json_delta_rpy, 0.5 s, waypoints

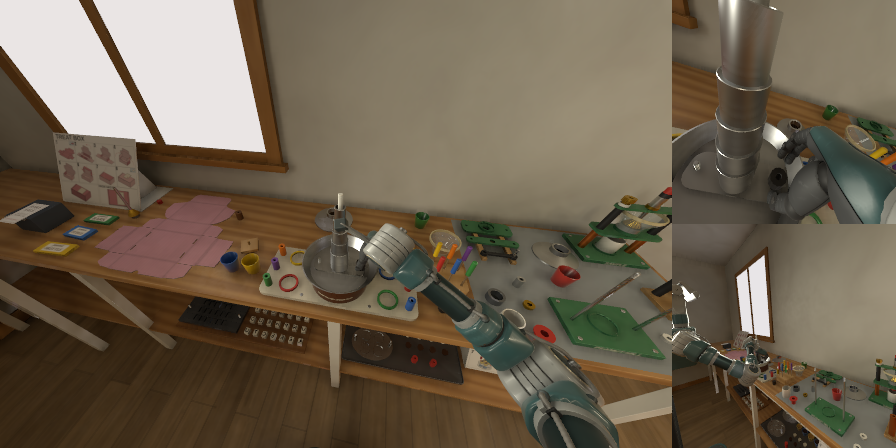R 549 43 119, 6 30 -95, 98 -19 0, 44, tips 15 17 124, 24 76 125, 7 76 125, -10 40 66, -21 39 59. Base. Camera 136 17 606, 73 18 -66, 23 -97 0

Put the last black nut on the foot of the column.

{"arm": {"position": {"x": -17.9, "y": -96.8, "z": 10.0}, "rotation": {"roll": -19.0, "pitch": 2.5, "yaw": 4.5}, "thumb": {"thumb_x": 0.1, "thumb_y": -0.3, "thumb_z": 0.0}, "index": {"index_x": 0.0, "index_y": 0.1, "index_z": 0.0}, "middle": {"middle_x": 0.0, "middle_y": 0.1, "middle_z": 0.0}, "ring": {"ring_x": -0.1, "ring_y": 0.0, "ring_z": 0.0}, "little": {"little_x": 0.2, "little_y": -0.1, "little_z": 0.0}}, "base": {"forward": 0.1, "left": 0.1, "turn_left": 0.0}}
